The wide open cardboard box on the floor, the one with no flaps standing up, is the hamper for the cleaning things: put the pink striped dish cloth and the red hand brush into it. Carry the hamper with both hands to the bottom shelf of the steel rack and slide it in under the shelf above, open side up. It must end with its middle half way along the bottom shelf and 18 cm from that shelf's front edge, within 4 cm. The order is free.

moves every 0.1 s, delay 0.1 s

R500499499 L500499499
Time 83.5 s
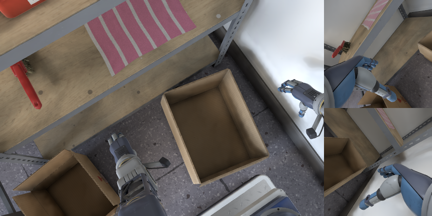C578 R602734308500600500446500584081t513490603i518589604m503590605r489590602e618613255 L476731270500600500554500416081t513510603i518411604m503411605r489410602e502609220

R496497499501499500500
R488495499502497500500t500501500i500499500m500499500r500499500
R477491498503495499500
R468487497505493499500
R460483497506491499500m500499500r500499500
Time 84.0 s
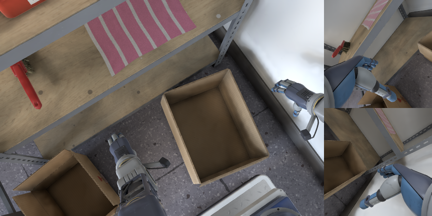C578 R592731307501600505440497580081t513491603i518588604m503589605r489589602e612610254 L476731270500600500554500416081t513510603i518411604m503411605r489410602e502609220

R454481497507490498500t500501501i500499501m500498500r500498500
R451480496507489498500r500499500
R451481496507489499500t500502501i500498501m500498500r500499500
R451481496507489499500
R451480496507489499500r500499500
